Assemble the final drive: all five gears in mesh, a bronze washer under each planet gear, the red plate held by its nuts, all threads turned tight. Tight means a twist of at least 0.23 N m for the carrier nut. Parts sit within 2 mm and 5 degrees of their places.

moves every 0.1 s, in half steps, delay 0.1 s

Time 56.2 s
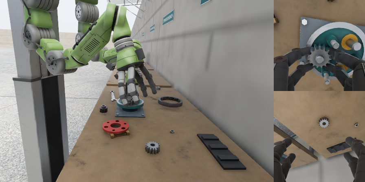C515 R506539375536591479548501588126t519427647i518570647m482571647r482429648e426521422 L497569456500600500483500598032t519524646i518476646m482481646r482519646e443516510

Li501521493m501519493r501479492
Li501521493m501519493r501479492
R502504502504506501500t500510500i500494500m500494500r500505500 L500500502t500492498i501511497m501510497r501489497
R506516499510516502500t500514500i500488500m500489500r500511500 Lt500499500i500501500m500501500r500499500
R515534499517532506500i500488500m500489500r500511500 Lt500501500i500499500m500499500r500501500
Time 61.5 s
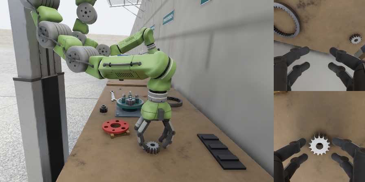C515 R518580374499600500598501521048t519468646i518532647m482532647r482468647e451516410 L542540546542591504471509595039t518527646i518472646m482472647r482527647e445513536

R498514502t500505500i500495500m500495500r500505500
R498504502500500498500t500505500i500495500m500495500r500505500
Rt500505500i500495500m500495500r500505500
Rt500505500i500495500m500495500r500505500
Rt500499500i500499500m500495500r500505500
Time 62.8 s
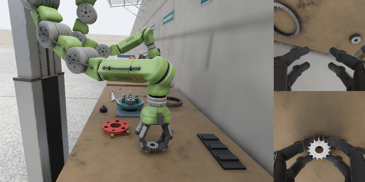C515 R518581374500600501598500521032t519476646i518524646m482519646r482480646e450517410 L543540546542591504471509595039t518527646i518472646m482472647r482527647e445513536

R496448518497498493500m500480491
R492442537495496487500m500481492
R485448568493494476500
R480454596491494465500
R477460612490492463500
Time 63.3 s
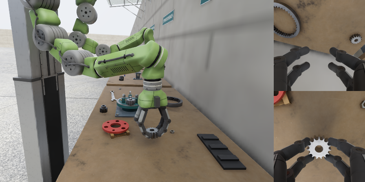C515 R517568387517598496596484524032t520476646i518524646m482518646r482481646e437525420 L542540546542591504471509595039t518527646i518472646m482472647r482527647e445513536

R478460614491492465500
R478466614494492472500
R481470613498490481500
R483474613503490488500
R483476613505490495500
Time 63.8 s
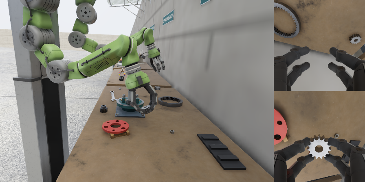C515 R512560414539592493588466532032t520476646i518524646m482518646r482481646e418533433 L542540546542591504471509595039t518527646i518472646m482472647r482527647e446513536

R483480613507488504500
R482482615508488512500e509484516 Le500502500
R484488615504490519500
R484494615502490527500
R485498609501490533500t498516494i501477491m501482492r501520492
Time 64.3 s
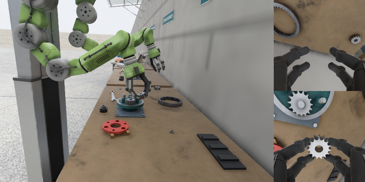C515 R507556447528596499588474540032t520476646i518524646m482518646r482481646e421529439 L542540546542591504471509595039t518527646i518472646m482472647r482527647e446513536

R490498600501492533500
R491500586501494531500
R490500570500494527500
R491498549500496518500
R494498534501496513500
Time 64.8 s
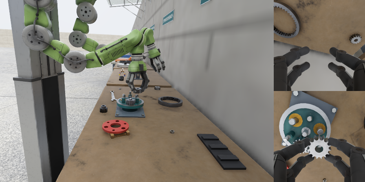C515 R505557467504600500589496545032t519476646i518524646m482518646r482481646e433520447 L543540546542591504471509595039t518527646i518472646m482472647r482527647e446513536

R496498516503498507500
hold
hold
Ri501477491m501481492r501520492
Ri501477491m501481492r501520492
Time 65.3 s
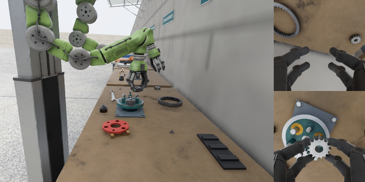C515 R504557471500600500589500546032t519476646i518524646m482518646r482481646e435519448 L542540546542591504471509595039t518527646i518472646m482472647r482527647e445513536

R497498497i501477491m501482493r501520492
Ri501477491m501482493r501520492
R497496497i501477491m501482493r501520492
Ri501477491m501482493r501520492
Ri501477491m501482493r501520492
Ri501477491m501482493r501519492
R498500500i501477491m501482493r501519492
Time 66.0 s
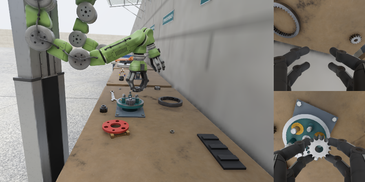C515 R504557470500600501589500546032t519476646i518524646m482518646r482481646e435519447 L542540546542591504471509595039t518527646i518472646m482472647r482527647e446513536

R498504498i501477491m501482493r501519492
R498508498i501477491m501482493r501519492
R498510498i501477491m501482493r501519492
R498510498i501477491m501482493r501519492
R498510498i501477491m501482493r501519492
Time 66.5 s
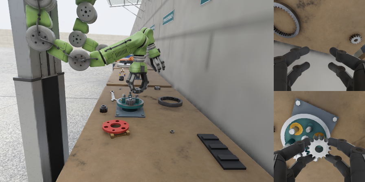C515 R505559470500600501589500546032t519476646i518524646m482518646r482481646e434521447 L543540546542591504471509595039t518527646i518472646m482472647r482527647e446513536

R498508498500498500500i502477491m502482493r502519492
R497508497i502477491m502482493r502519493
R496510499i502476491m502482493r502519493
R498510500i502476491m502482493r502519493
R498508500i502477491m502482493r502519492
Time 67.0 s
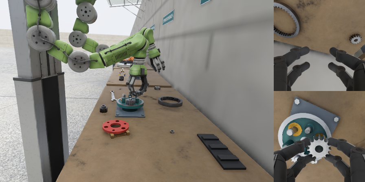C515 R505563470500600500588500547032t519476646i518524646m482518646r482481646e434522447 L542540546542591504471509595039t518527646i518472646m482472647r482527647e446513536

R498508500i502477491m502482493r502519492
R498508498i502476491m502482493r502519492
R497510497i502476491m502482493r502519493
R496510499i502476491m502482493r502519493
R498510500i502476491m502482493r502519493
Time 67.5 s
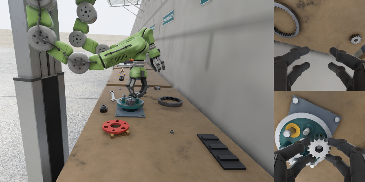C515 R505566470500600500588500547032t519476646i518524646m482518646r482481646e434524447 L542540546542591504471509595039t518527646i518472646m482472647r482527647e446513536

R498510500i502476491m502482493r502519493
R496508499i502476491m502482493r502519493
R497510497i502476491m502482493r502519493
R498512498i502476491m502482493r502519493
R498510498i502476491m502482493r502519493
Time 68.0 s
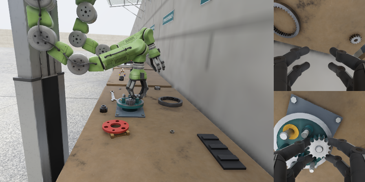C515 R505569470500600500589500546032t519476646i518524646m482518646r482481646e433525447 L542540546542591504471509595039t518527646i518472646m482472647r482527647e446513536

Ri502476491m502482493r502519493
Ri502476491m502482493r502519493
Ri502476491m502482493r502519493
Ri502476491m502482493r502519493
R498500498500500500500t499508497i501488496m501491497r501510497 L498504508503508503500t500506500i500494500m500494500r500506500
Rt500501500i500499500m500499500r500501500 L501514525511520507500r500507500
Rt500499500i500501500m500501500r500499500 L505528548518536512500
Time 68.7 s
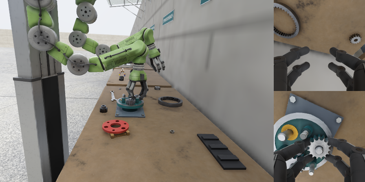C515 R504569470500600500589500546033t519476646i518524646m482519646r482481646e433526447 L542541547541591504475507597044t518530646i518470646m482470647r482530647e447513536

Rt500498500i500501500m500501500r500499500 L510546572525552516500t500502500
Rt500498500i500501500m500501500r500498500 L513558587531564517500r500501500
Rt500498500i500502500m500502500r500498500 L514568593531572515500
Rt500498500 L514572593527574518500
Ri500502499m500501499r500499499 L513574589519570527500
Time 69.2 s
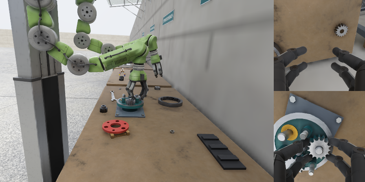C515 R505569470500600500589500546039t520473646i518527647m482522646r482477646e433526447 L546555568530595507529484594050t518534646i518467646m482466647r482534647e456511544

Rt499498499 L511566578509560533500
Rt499500500 L512554564500550535500
R498488500r500499500 L509540549495540532500
R496470499t500501500i500499500 L505526534495528523500
R497448495500500498500 L500514518497518514500
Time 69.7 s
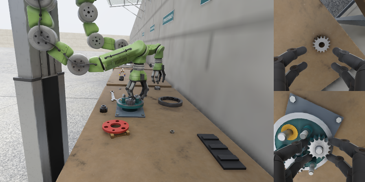C515 R505568470500600500589500546042t519471646i518529646m482523646r482476646e433525447 L549571586503600500572498569051t518534646i518467646m482466647r482534647e476500557

R496432489m500501501
R494428470500496490500t500501501i500499501m500504501r500497501
R493436441499494479500i500500501m500505501
R495448415499492469500
R497456395498490463500r500498500
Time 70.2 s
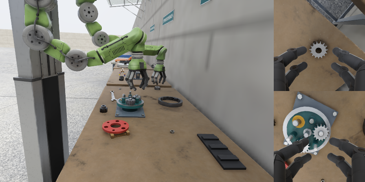C515 R504551462511599500587490549039t519472647i518528646m482526647r482474646e428522443 L549572588500600499576501565051t518534646i518467646m482466647r482534647e478498558

R497462387496488464500 L498498500
R497464385493488470500t500499500
R498468383488488479500
R498472383485490486500
R500478381483492494500
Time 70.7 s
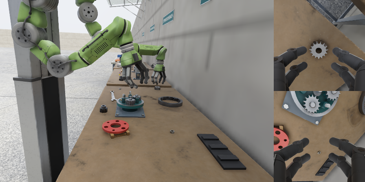C515 R505542432537593498575471559040t519472647i518528647m482527647r482472646e417527435 L549572588500600499576501565051t518534646i518467646m482466647r482534647e478498558

R500480381482492498500
R501486379481492502500
R501490379481492504500
R500496383483492504500
R498500389483492504500
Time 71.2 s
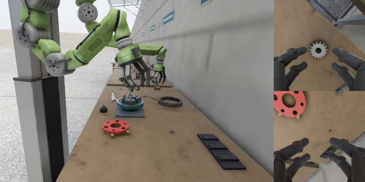C515 R505538400538591487570481569040t519472647i518528647m482527647r482472646e422524428 L549572588500600499576501565051t518534646i518467646m482466647r482534647e478498558

R500504402485492503500
R500504418489494504500
R500504438491496502500
R498502454491498502500
R498500473
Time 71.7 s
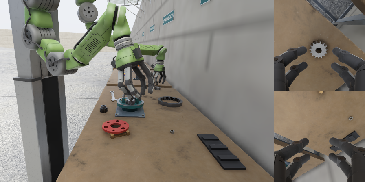C515 R506539378536591480566490575040t519472647i518528647m482527647r482472646e426523422 L549572588500600499576501565051t518534646i518467646m482466647r482534647e478498558

hold
R498500498
hold
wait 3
L497498497
hold
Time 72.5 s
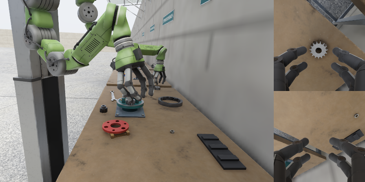C515 R506539375536591478566492575040t519472647i518528647m482527647r482472646e426523422 L549572587500600499576501565051t518534646i518467646m482466647r482534647e478498558

hold
hold
L497512497502518500500
Re502498498 L495528497502536498500e499522496
L495534497500532498500e498526498
L494530499500518500500t500498500i500502500m500503500r500497500
